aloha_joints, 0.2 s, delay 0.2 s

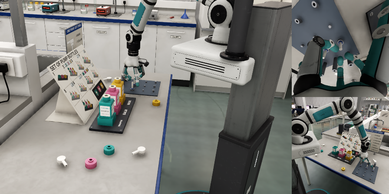R joints 10 60 90 1 30 -47, 613 -93 67, 0 0 -100, 80 60 0, 23, tips 0 -19 133, 113 -37 129, 12 16 133, -12 16 133, -113 -37 129. Torso joints 868. Base. Camera -357 1007 633, 56 -71 -42, -77 -63 4
[0.171, 1.049, 1.575, 0.009, 0.516, -0.821, 0.15, 0.000, -0.019, 0.133, 0.113, -0.037, 0.129, 0.012, 0.016, 0.133, -0.012, 0.016, 0.133, -0.113, -0.037, 0.129, 0.868, 0.000, 0.000, 0.000]

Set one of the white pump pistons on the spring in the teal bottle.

[0.170, 1.135, 1.520, 0.010, 0.485, -0.821, 0.15, 0.000, -0.019, 0.133, 0.113, -0.037, 0.129, 0.012, 0.016, 0.133, -0.012, 0.016, 0.133, -0.113, -0.037, 0.130, 0.868, 0.000, 0.000, 0.000]
